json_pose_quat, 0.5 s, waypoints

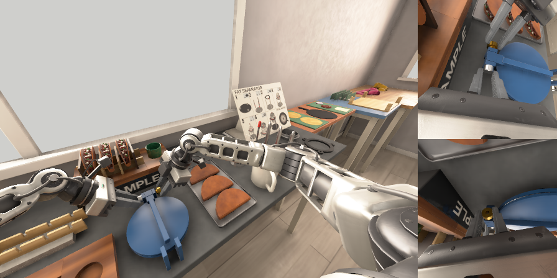R 505 -110 44, 22 48 -85, -96 -2 -27, 24. L 506 -22 37, -5 -71 -71, -99 -3 10, 20. Base. Head -32 30. Camera 115 -49 444, 73 -46 -50, -54 -84 0
{"right": {"position": [0.505, -0.110, 0.044], "rotation": [0.263, -0.711, 0.647, 0.082], "gripper": 0.024}, "left": {"position": [0.506, -0.022, 0.037], "rotation": [0.299, 0.675, -0.630, 0.240], "gripper": 0.020}, "base": [0.000, 0.000, 0.000], "head": [-0.566, 0.525]}

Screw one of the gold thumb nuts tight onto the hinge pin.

{"right": {"position": [0.508, -0.109, 0.043], "rotation": [0.158, -0.694, 0.677, 0.188], "gripper": 0.014}, "left": {"position": [0.507, -0.022, 0.037], "rotation": [0.201, 0.633, -0.668, 0.336], "gripper": 0.025}, "head": [-0.565, 0.525]}
